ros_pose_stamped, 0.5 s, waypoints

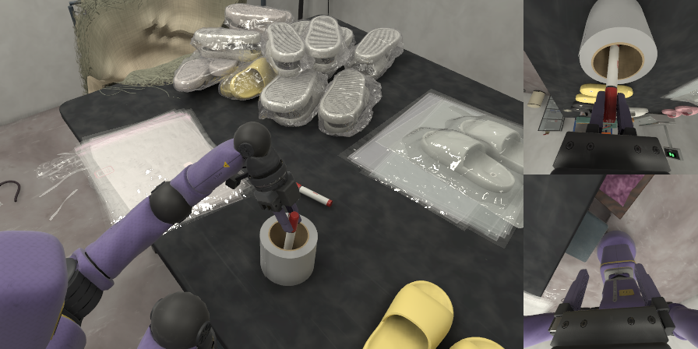R 394 15 135, 0 0 -100, 0 -100 0, 68. L 498 312 152, 41 -19 -89, 52 85 6, 17. Camera 518 -190 744, -11 72 -69, 99 13 -1
right_pose: {position: {x: 0.3937, y: 0.0153, z: 0.1351}, orientation: {x: 1.000, y: 0.001, z: -0.001, w: 0.002}}
right_gripper: {position: 0.0680}
left_pose: {position: {x: 0.4984, y: 0.3120, z: 0.1521}, orientation: {x: 0.269, y: 0.935, z: -0.033, w: 0.231}}
left_gripper: {position: 0.0165}

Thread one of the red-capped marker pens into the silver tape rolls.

right_pose: {position: {x: 0.3936, y: 0.0152, z: 0.1351}, orientation: {x: 1.000, y: 0.001, z: -0.001, w: 0.002}}
left_pose: {position: {x: 0.5078, y: 0.3160, z: 0.1121}, orientation: {x: 0.263, y: 0.941, z: -0.057, w: 0.205}}
left_gripper: {position: 0.0000}
